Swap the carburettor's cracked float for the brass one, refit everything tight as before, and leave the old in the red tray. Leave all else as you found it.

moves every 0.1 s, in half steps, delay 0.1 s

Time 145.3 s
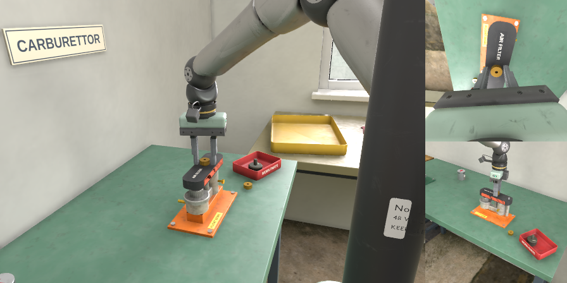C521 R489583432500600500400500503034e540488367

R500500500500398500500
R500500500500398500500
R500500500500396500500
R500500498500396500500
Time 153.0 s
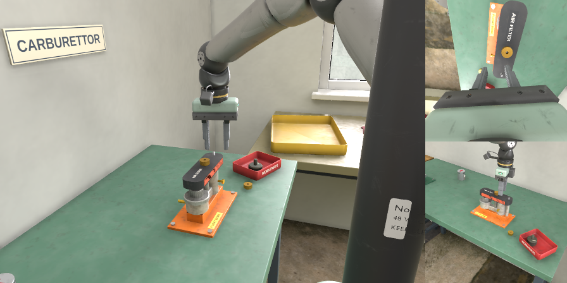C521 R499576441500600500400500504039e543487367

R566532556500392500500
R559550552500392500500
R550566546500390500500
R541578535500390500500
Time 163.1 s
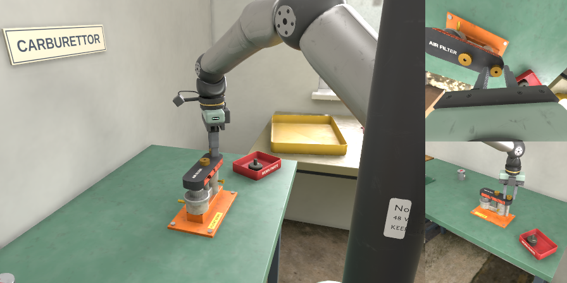C521 R495583448500600500476500597034e532496371

R500500500500396500500
R500500500500396500500
R500500500498396500500
R500500500498398500500
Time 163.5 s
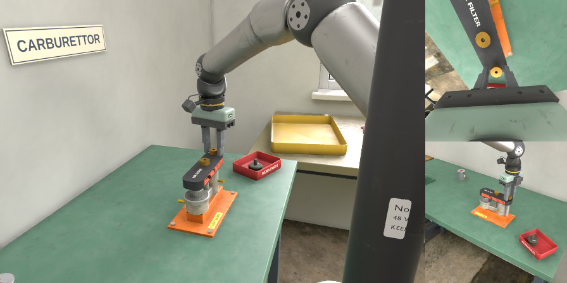C521 R495583448500600501413500550034e537495373

R500500500500398500500
R500500500500396500500
R500500500500396500500
R500502500500396500500
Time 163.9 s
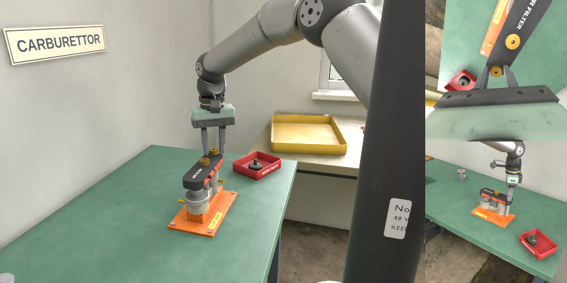C521 R495583448500600500404500472034e542496376

R500500500500396500500
R500500500500396500500
R500500500500398500500
R500500500500398498500
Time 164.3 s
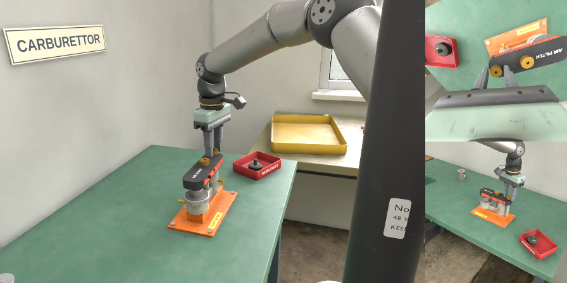C521 R495583448500600500453500412034e547497379

R500500500500396498500
R500500500500396500500
R500500500500396500500
R500500500500396500500
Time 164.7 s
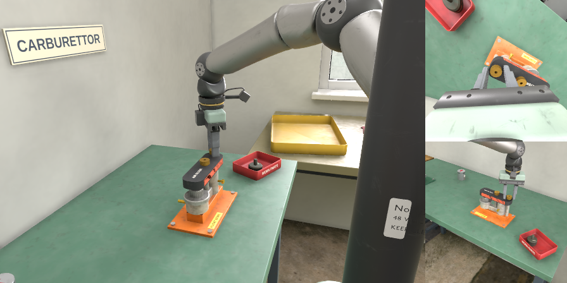C521 R495583448500600500531500405034e551498382

R500500500498396500500
R500500500498398500500
R500500500500398500500
R500500500500396500500
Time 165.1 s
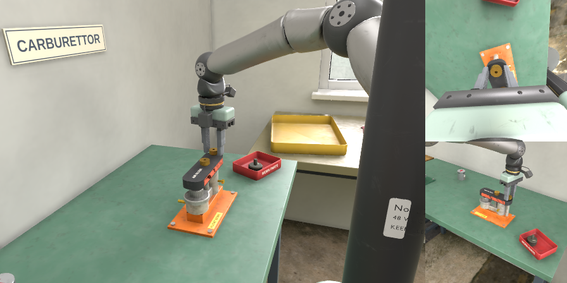C521 R495583448500600500590500456034e556501386

R500502500500396500500
R500500500500396500500
R500498500500396500500
R500500500500404500500
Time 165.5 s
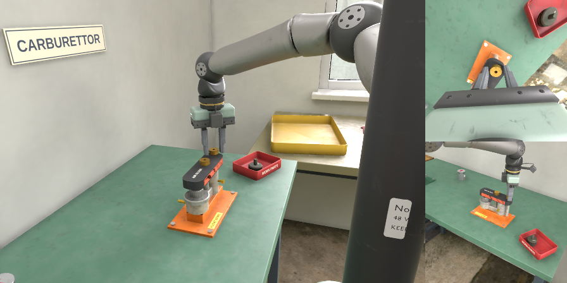C521 R495583448500600500594499534034e560504388

R500500500500442500500
hold
R500502500500498500500
R500500500500500500466
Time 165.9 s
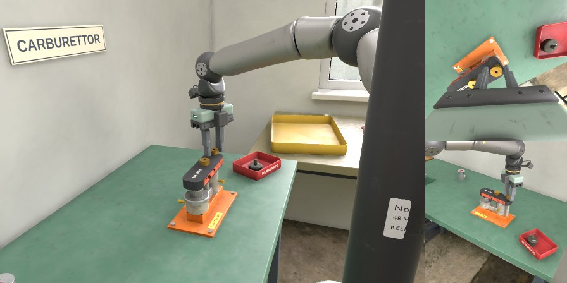C521 R495583448500600500576499565034e562506390

hold
hold
R500500500
R500500500500508500500
R500500500500544500500e498498500
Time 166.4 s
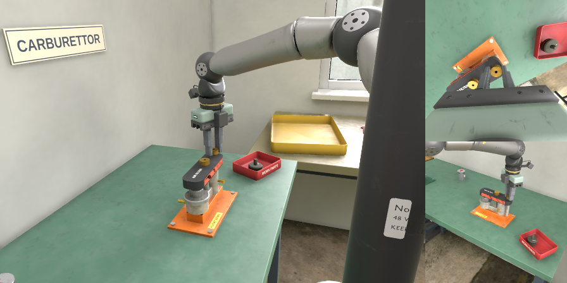C521 R495583448500600500576499565024e562506390

R500500500500584500500
R500500500500600500500
R500500500500604500500
R500500500500604500500
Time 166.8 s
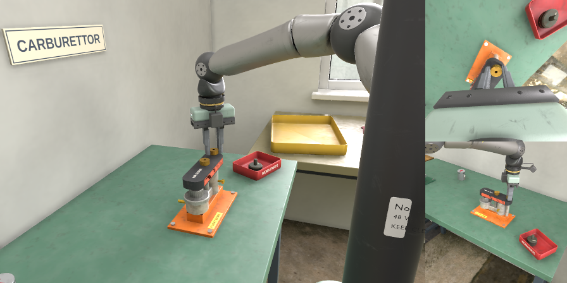C521 R495583448501600500598499517024e560504389

R500500500500604500500
R500500500502604500500
R500500500502604500500
R500500500502604500500
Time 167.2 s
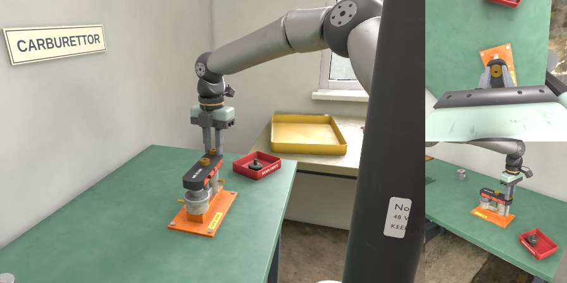C521 R495583448501600500581499441024e555501386

R500500500502602500500
R500500500502602500500
R500500500502604500500
R500500500502604500500
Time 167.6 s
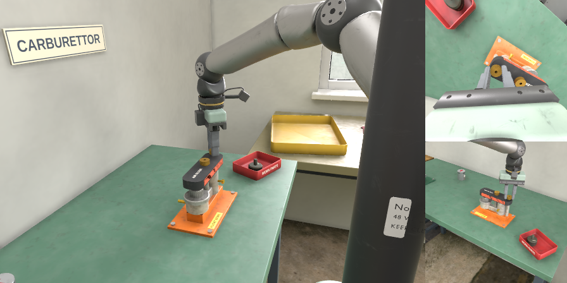C521 R495583448500600500514499401024e551498382

R500500500502604500500
R500500500502604500500
R500500500502604499500
R500500500502604499500
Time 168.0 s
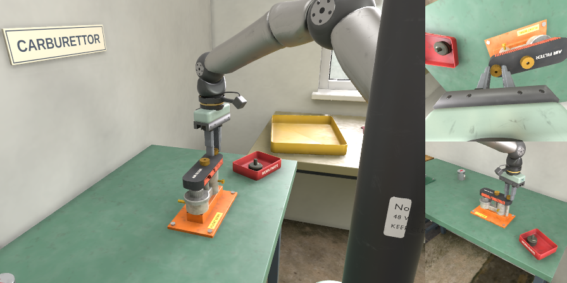C521 R495583448500600499439499421024e547497379

R500500500502602499500
R500500498500602498500
R500500498500604498500
R500500498500604498500
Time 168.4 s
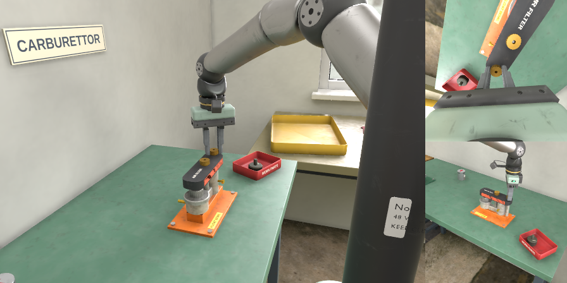C521 R495583448500600500401499489024e542496376

R500500498500604498500
R500500500500604498500
R500500500500604498500
R500500500500602500500
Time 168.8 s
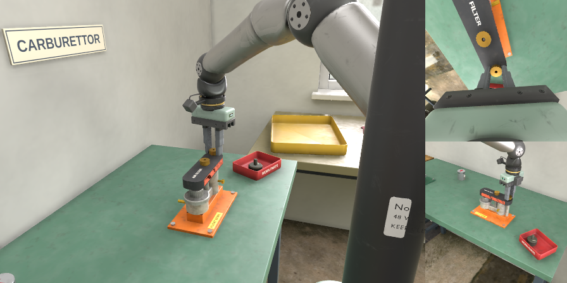C521 R495583448500600500423500564024e537495373

R500500500500602500500
R500500500500604500500
R500500500500604500500
R500500500500604500500
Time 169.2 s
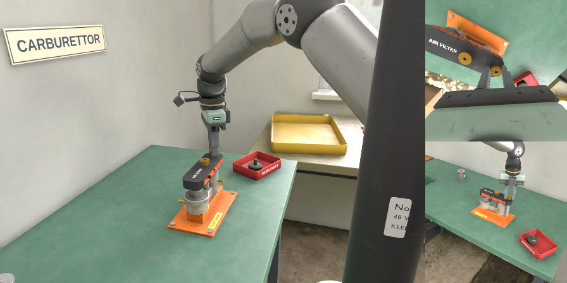C521 R495583448500600500492500600024e532496370

R500500500500604500500
R500500500500604500500
R500500500500596500500
R500500500500560500500
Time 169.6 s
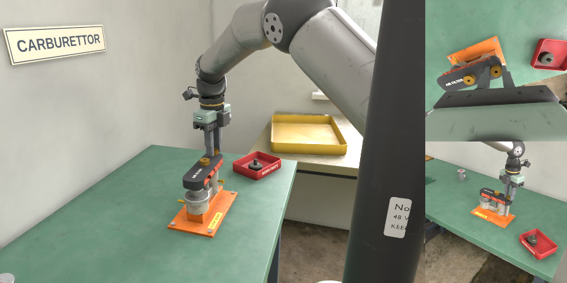C521 R495583448500600500566499575024e527497368

hold
hold
hold
R500500500500500500510
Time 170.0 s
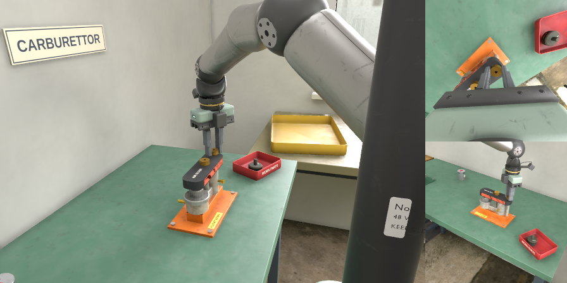C521 R495583448500600500584499555024e525498367

R500500500500500500509
hold
hold
R500500500500476500500
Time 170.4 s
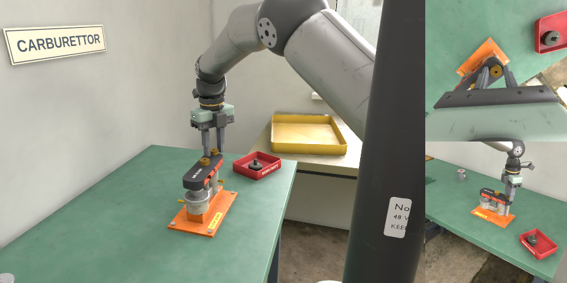C521 R495583448500600500584499555033e525498367

R500500500500434500500
R500500500500406500500
R500500500500396500500
R500500500498396500500
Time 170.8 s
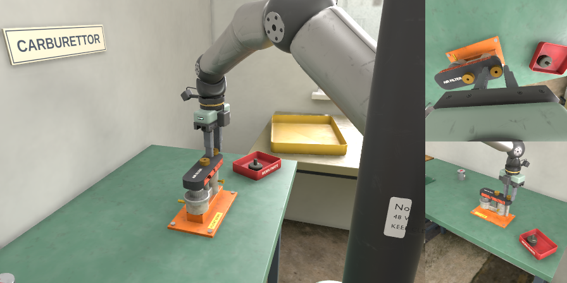C521 R495583448500600501544499590033e528497368

R500500500498396500500
R500500500500396500500
R500498500500396500500
R500500500500396500500
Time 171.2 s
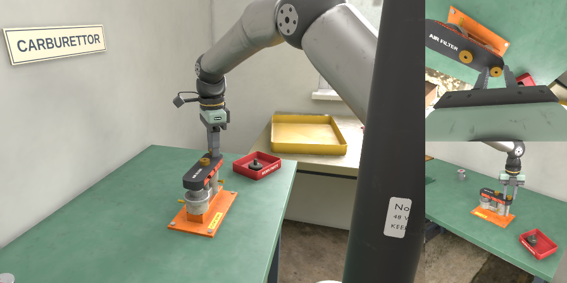C521 R495583448500600500466500594033e533496371

R500502500500398500500
R500500500500398500500
R500500500498396500500
R500500500498396500500
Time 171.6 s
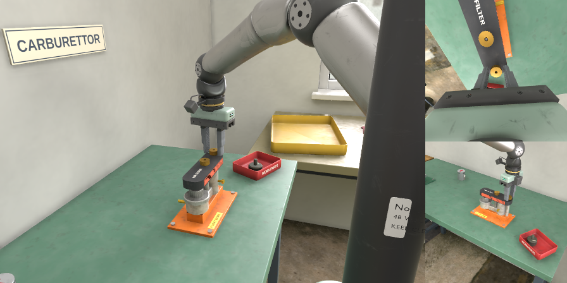C521 R495583448500600501409500541033e538495374

R500500500500396500500
R500500500500396500500
R500500500500398500500
R500500500500398500500
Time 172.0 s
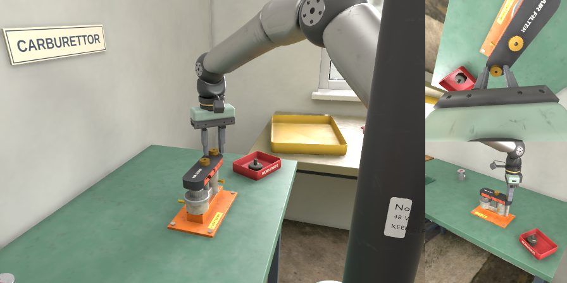C521 R495583448500600500407500463033e543496377

R502500500500396500500
R500500500500396500500
R500500500500396500500
R500500500500396498500
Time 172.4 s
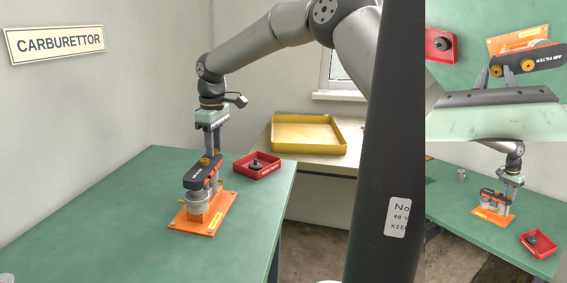C521 R495583448500600500462500407033e548497380

R500500500500398498500
R500500500500398500500
R500500500500396500500
R500500500500396500500
